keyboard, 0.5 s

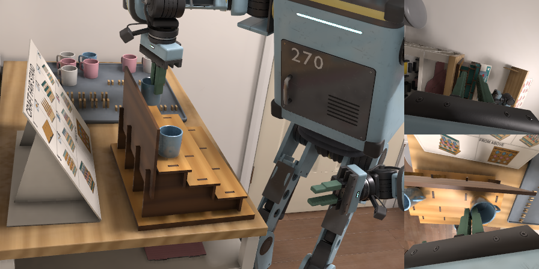R -49 499 1174, -2 100 3, -59 -4 81, 5. L 344 666 1036, -90 -1 -43, 1 -100 1, 24. Base. Camera 724, 5 46 89, 99 -12 0

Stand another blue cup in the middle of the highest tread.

R> d23 f8 s76 e4 x5
